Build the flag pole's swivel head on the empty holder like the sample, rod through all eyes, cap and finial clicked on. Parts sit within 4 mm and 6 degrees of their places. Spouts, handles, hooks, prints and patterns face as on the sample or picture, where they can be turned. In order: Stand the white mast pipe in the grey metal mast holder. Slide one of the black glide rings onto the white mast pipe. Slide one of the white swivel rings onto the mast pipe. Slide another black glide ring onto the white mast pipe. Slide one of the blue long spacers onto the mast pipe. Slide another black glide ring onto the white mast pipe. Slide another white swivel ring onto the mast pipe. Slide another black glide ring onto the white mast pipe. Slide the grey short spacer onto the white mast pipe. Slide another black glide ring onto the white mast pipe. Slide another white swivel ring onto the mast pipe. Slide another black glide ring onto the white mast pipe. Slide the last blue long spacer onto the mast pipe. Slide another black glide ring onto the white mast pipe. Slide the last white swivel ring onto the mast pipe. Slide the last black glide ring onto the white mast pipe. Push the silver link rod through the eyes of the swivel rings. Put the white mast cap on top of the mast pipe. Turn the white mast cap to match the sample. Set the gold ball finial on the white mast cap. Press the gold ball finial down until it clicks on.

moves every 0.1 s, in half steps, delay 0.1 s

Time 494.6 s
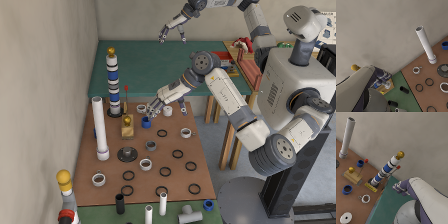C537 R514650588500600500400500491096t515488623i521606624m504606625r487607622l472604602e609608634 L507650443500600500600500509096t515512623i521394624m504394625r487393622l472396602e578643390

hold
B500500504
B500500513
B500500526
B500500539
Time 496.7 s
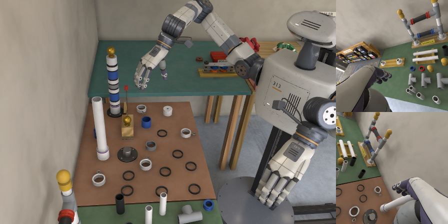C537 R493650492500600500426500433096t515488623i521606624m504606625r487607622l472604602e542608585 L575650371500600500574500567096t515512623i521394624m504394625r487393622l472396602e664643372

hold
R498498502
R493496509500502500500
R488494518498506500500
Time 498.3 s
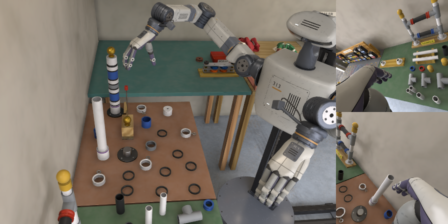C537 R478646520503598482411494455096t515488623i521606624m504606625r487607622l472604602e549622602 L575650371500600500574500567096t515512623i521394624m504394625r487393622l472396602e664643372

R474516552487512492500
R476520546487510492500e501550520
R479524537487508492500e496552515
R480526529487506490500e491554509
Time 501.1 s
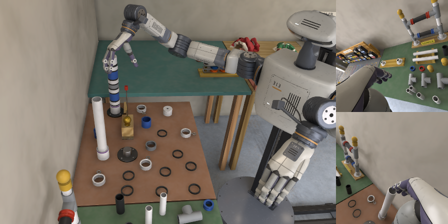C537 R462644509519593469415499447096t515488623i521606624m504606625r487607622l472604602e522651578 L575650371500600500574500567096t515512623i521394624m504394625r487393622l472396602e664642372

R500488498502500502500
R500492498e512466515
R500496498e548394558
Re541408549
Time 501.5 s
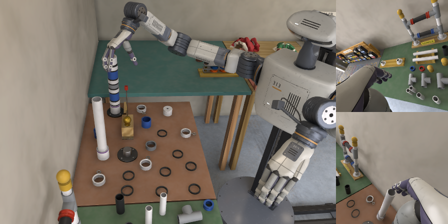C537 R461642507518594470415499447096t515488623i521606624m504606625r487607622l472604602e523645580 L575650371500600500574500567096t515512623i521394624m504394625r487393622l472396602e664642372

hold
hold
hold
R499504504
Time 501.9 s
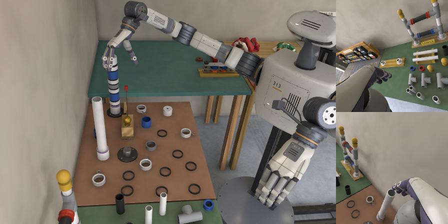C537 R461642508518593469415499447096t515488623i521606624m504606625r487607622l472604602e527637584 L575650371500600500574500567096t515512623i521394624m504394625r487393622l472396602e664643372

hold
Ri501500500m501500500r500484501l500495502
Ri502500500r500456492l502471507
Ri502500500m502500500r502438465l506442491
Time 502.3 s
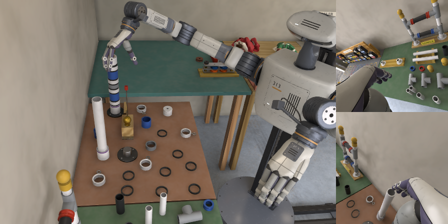C537 R461642508518594470415499447096t515488623i522605624m505606625r487587622l472595606e527637584 L575650371500600500574500567096t515512623i521394624m504394625r487393622l472396602e664643372

Rr503452448l507442463
Rr502478457l505467455
Rl501493468
Rr500500495l500501487
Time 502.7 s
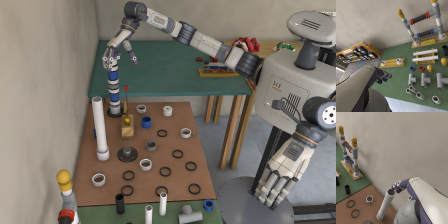C537 R461642508518594470415499447096t515488623i523606624m506606625r490539570l479539565e527637584 L575650371500600500574500567096t515512623i521394624m504394625r487393622l472396602e664643372

R500500500500500502500t500503501i501496501m500496500r500501496l500500495
R493506495504500503500t500512501i501485501m500488500
R484512488507498505500m500488500
R464522472513494506500t500513500i500489500m500488500
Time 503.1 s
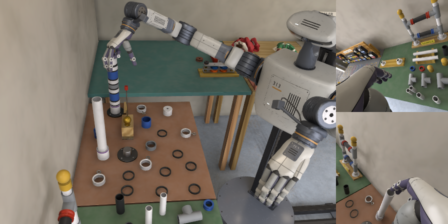C537 R459643507516595473416499446079t515499624i524591625m506595625r490540566l478539560e527636583 L575650371500600500574500567096t515512623i521394624m504394625r487393622l472396602e664643372

R446532459515490510500t500511500m500488500
R430540447520488514500t500506500i500495500m500495500
R424544443522486517500t500506500i500496500m500495500
R427548447525486519500i500496500m500497500
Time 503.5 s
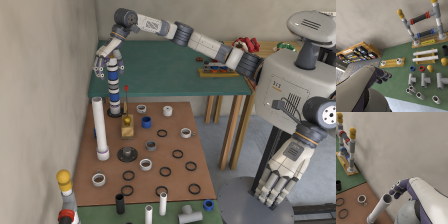C537 R445651497509599488421499439063t515508624i524586625m506586625r490540566l478539560e521633569 L575650371500600500574500567096t515512623i521394624m504394625r487393622l472396602e664643372

R437550454523488519500t500507500i500499500m500496500r500500499l501500499e478492426
R455546468516490516500t500501500i500498500m500498500r501500500e485498449
R475538481511492511500i500499500r501500500
R489524493507496507500r500500501
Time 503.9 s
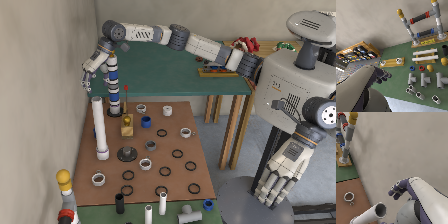C537 R437659492501600498425499434058t515511624i524584626m506584625r491540566l479539559e517632558 L575650371500600500574500567096t515512623i521394624m504394625r487393622l472396602e664643372

R498510498r499500500
hold
hold
hold
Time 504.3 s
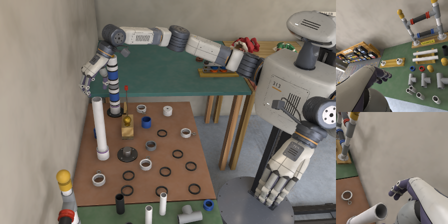C537 R437661492499600500425499433059t515510624i524584626m506584625r490540566l479539559e517632558 L575650371500600500574500567096t515512623i521394624m504394625r487393622l472396602e664643372

R498516498
R497536496498498498500t500505500i500495500m500495500
R497552496
R498556498t500505500i500495500m500495500
R500548498t500504500i500496500m500496500
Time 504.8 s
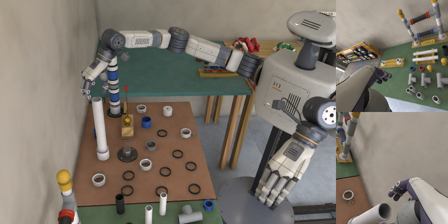C537 R437669491500600499426499433050t515514624i524579626m506579625r490540566l479539559e517636559 L575650371500600500574500567096t515512623i521394624m504394625r487393622l472396602e664643372

R500534498t500506499i500496499m500496499r500500499
R500516500t500502500i500498500m500499500r501500500
R500506500t500509499i499495499m500495499r500500499
Rt500499500i500501500m500501500r500500501
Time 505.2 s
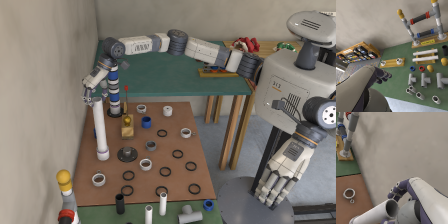C537 R437674491500600499426499433042t515518624i524576625m506576625r490540566l479539559e516638560 L575650371500600500574500567096t515512623i521394624m504394625r487393622l472396602e664643372

Rt500503500i500496500m500496500
Rt500498501m500496501
Rt500499500
Ri500496500m500495500
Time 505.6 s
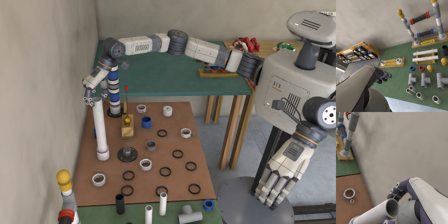C537 R437674491500600499426499433037t515519624i524572625m506571626r490540566l479539559e516638560 L575650371500600500574500567096t515512623i521394624m504394625r487393622l472396602e664643372

Ri500496500m500500499
Ri500496500
Rt500505500i500499500m500497499r500500499
Rt501515498i499494499m500492498r500500497l500501498
Rt501517497i499493498m500491498l500500497
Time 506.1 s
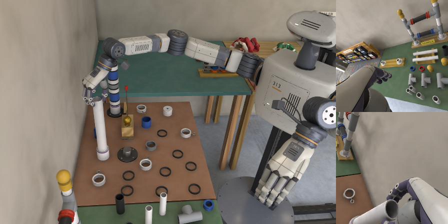C537 R437674491500600499426499433036t515519624i524570625m506570625r490540566l479539559e516638560 L575650371500600500574500567096t515512623i521394624m504394625r487393622l472396602e664643372

Rt501518496i499491497m500491497r500500497
Rt501519495i499490497m500490497r500500497l501501498
Rt501520496r500500497l501501498
Rr500500497l501501498
Rt502521495m500490497r500500497l500500498
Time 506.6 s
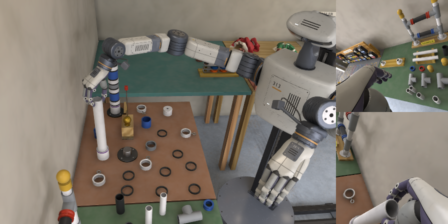C537 R437674491500600499426499433033t515520624i524569625m506569625r490540561l479540555e516638560 L575650371500600500574500567096t515512623i521394624m504394625r487393622l472396602e664643372

R500492500i498490498l500500498
R500478500t502522494m500489496r500501497l500500498
R504458499t502524494i498488497m500488496l500501498e506478499
R510440501t502526492i499487496m499487495
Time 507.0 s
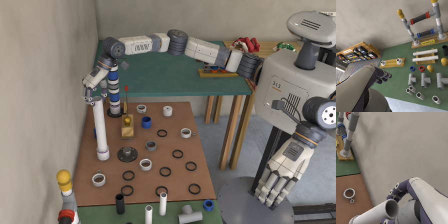C537 R436672491500600499426499433033t515521624i523569625m506569625r490540558l479540552e517636559 L574650371500600500574500567096t515512623i521394624m504394625r487393622l472396602e664643372

R516434502t502527492i499486496m499486495r500501499
R525440503l500501499
R535454504r499501499
R545474506
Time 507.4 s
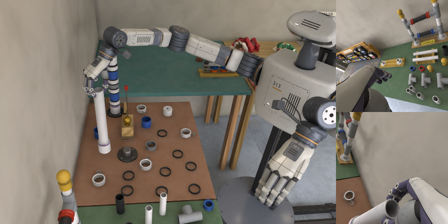C537 R440660491500600499426499433033t515521624i524569625m506569625r490541557l478542551e518632561 L575650371500600500574500567096t515512623i521394624m504394625r487393622l472396602e664643372

R555494507
R563510506r500502499
R565512506
R564504508
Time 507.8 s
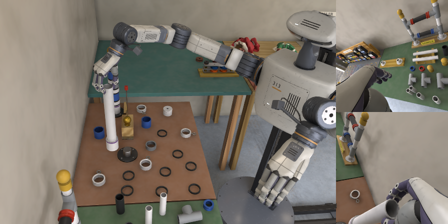C537 R451660492499600499426499433033t515521624i524569625m506569625r490543556l478542551e521635571 L575650371500600500574500567096t515512623i521394624m504394625r487393622l472396602e664643372

R557496507
R549494506
R539498503
R527500503
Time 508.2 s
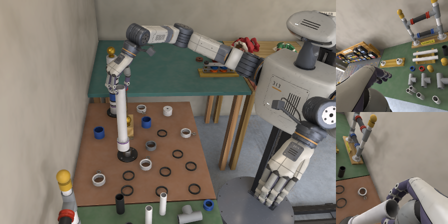C537 R462660494499600499426499433033t515521624i524569625m506569625r490543556l478542551e523637577 L575650371500600500574500567096t515512623i521394624m504394625r487393622l472396602e664643372

R518500502
R510502501
Re502494502
R502500500
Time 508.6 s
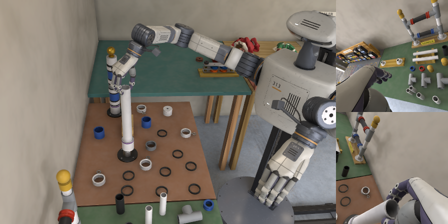C537 R465661494500600499426499433033t515521624i524569625m506569625r490543556l478542551e524637579 L575650371500600500574500567096t515512623i521394624m504394625r487393622l472396602e664643372

hold
hold
hold
R500500500
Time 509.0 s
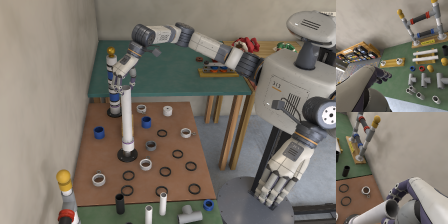C537 R465661494500600499426499433033t515521624i524569625m506569625r490543556l478542551e524636579 L575650371500600500574500567096t515512623i521394624m504394625r487393622l472396602e664643372

R498502502
R498504502
R498504502
R498504500
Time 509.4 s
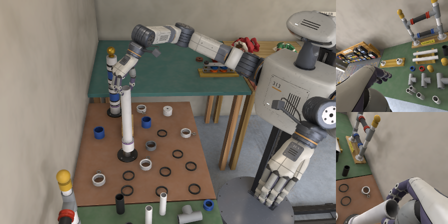C537 R465662494500600499426499433033t515521624i524569625m506569625r490543556l478542551e524637579 L575650371500600500574500567096t515512623i521394624m504394625r487393622l472396602e664643372

R498504500
R498504502
R498504502
R498504502
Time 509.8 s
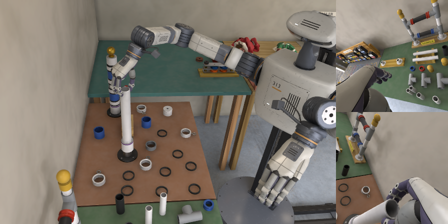C537 R464663494500600499426499433033t515521624i524569625m506569625r490543556l478542551e524637579 L575650371500600500574500567096t515512623i521394624m504394625r487393622l472396602e664643372

R500506500
R500508500
R500510500
R500510500
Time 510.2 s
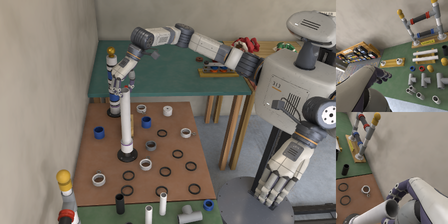C537 R464665494500600499426499433033t515521624i524569625m506569625r490543556l478542551e524638580 L575650371500600500574500567096t515512623i521394624m504394625r487393622l472396602e664643372

R502510500
R502506500
hold
hold
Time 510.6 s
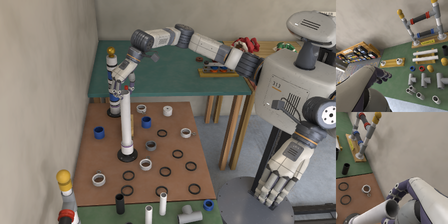C537 R464667494500600499426499433033t515521624i524569625m506569625r490543556l478542551e524639580 L575650371500600500574500567096t515512623i521394624m504394625r487393622l472396602e664643372

hold
R500510500
R500520500
R500526500
R500522500t501520495i498490497m500490496
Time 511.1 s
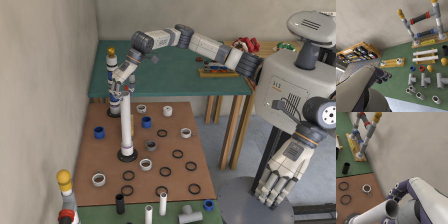C537 R464670494500600499426499433033t515521624i524569625m506569625r490543556l478542551e524640580 L575650371500600500574500567096t515512623i521394624m504394625r487393622l472396602e664643372

R502512500t500507499i499497499m500496499
Rt500499500i500501500m500501500
Rt500497500i501503500m500503500
Rt500496500i501505500m500505500
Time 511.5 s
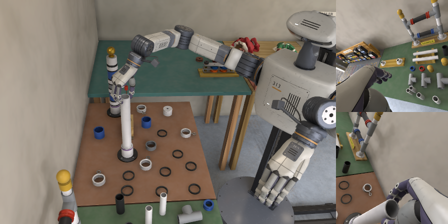C537 R464672494500600499426499433036t515519624i524570625m506570625r490543556l478542551e525640581 L575650371500600500574500567096t515512623i521394624m504394625r487393622l472396602e664643372

Rt500496500i500507500m500507500r500498504l500498504
Rt500498500i499504500l500499503
Rm501503500r500498507l501498506
Rt500501500r500500504l500499503
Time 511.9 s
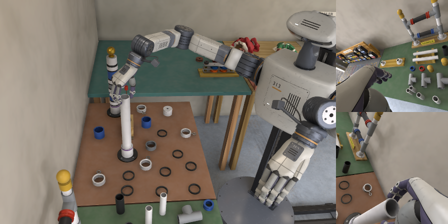C537 R464672494500600499426499433046t515516624i524577625m506577625r490541559l478541554e525640581 L575650371500600500574500567096t515512623i521394624m504394625r487393622l472396602e664643372

Rr500500504l500500503
Rr500500502l500500502
Rr500500502
Rr500500502
Rl501500501
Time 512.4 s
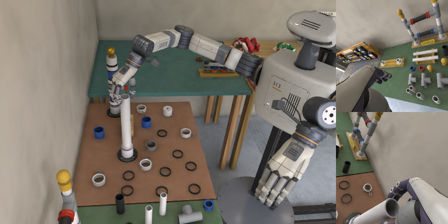C537 R464672494500600499426499433045t515516624i524577625m507577625r490541565l478540558e525640581 L575650371500600500574500567096t515512623i521394624m504394625r487393622l472396602e664643372

R500492500t500493500i500507500m500507500r500499501
R500476500r500499501
R500460500l500499501
R500454500
R500464500
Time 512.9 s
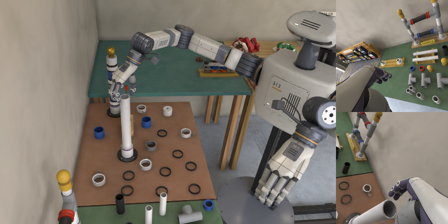C537 R464667494500600499426499433058t515510624i524583625m507584625r490540566l479539559e524639580 L575650371500600500574500567096t515512623i521394624m504394625r487393622l472396602e664643372

R500482500
hold
hold
hold
Rt500498501i499504501m499495499
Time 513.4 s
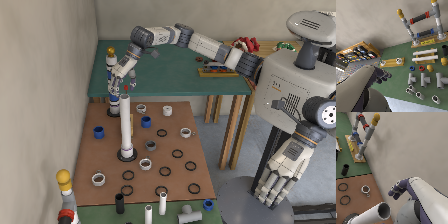C537 R464663494500600499426499433059t515510624i524583625m507584625r490540566l478539560e524638579 L575650371500600500574500567096t515512623i521394624m504394625r487393622l472396602e664643372

Rt500491501i497511501m498479489
Rt500484500i494516500m499466472
Rt500482498i494514499m500467458
Rt500487498i494511498m502483464
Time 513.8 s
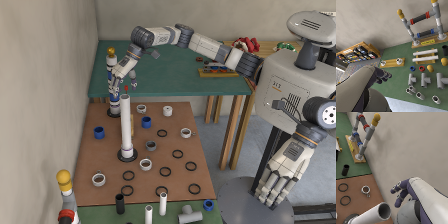C537 R464663494500600499426499433067t515492624i518602625m506546590r490540566l478539560e524638579 L575650371500600500574500567096t515512623i521394624m504394625r487393622l472396602e664643372

Rm501494478
hold
Rm500499496
hold
